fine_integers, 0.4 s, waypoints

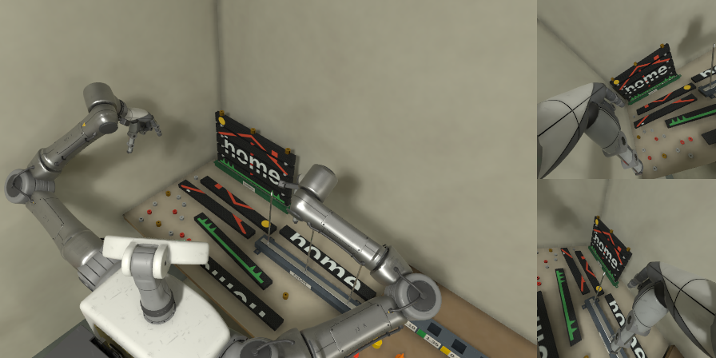R 564 -38 419, -8 16 -98, 91 42 0, 71, tips 9 -10 133, 17 108 136, 7 47 80, -11 43 71. L 462 492 475, 0 0 -100, -100 0 0, 74, tips 9 10 133, 17 -112 134, 7 -47 81, -11 -43 71. Base. Camera -178 -397 1270, 62 39 -68, 56 -83 4
56356,-3819,41922,-16074,-25218,-1358,7137,874,-1011,13301,1675,10767,13565,654,4725,8042,-1094,4336,7120,46227,49239,47465,22196,-22193,-2,7366,874,1011,13301,1680,-11212,13419,660,-4736,8059,-1095,-4343,7117,0,0,0

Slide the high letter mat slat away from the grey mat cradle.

58097,-7555,41096,-15380,-25680,-1620,5990,1085,66,13424,1655,10175,13567,708,4711,8034,-1092,4331,7166,47976,50121,43422,22967,-21372,9,5873,1089,8,13424,1655,-9853,13556,659,-4735,8047,-1093,-4339,7163,0,-1,5
